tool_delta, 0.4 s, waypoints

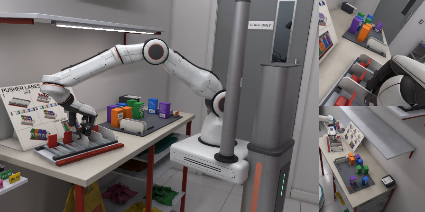R -331 442 1286, -2 99 11, 67 -7 74, 0, tips 21 57 176, 34 76 178, 9 76 178, -15 61 79, -31 60 72. Base. Camera 513, 1 22 98, 100 -5 0

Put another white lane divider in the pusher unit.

R496498501501499496500t501515495i498492497m499492496r500500500l501500500
